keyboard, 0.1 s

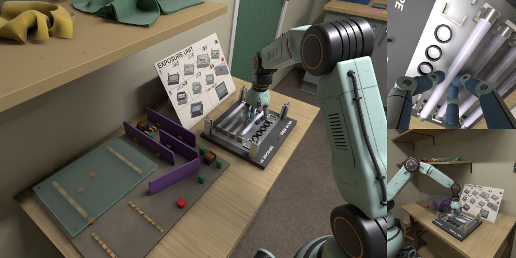R 250 627 776, 0 100 0, -80 0 60, 7, tips 0 -19 147, 6 6 147, -5 6 146. Base. Camera 690, 1 66 75, 100 -2 0

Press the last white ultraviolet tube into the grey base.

> f3 z7
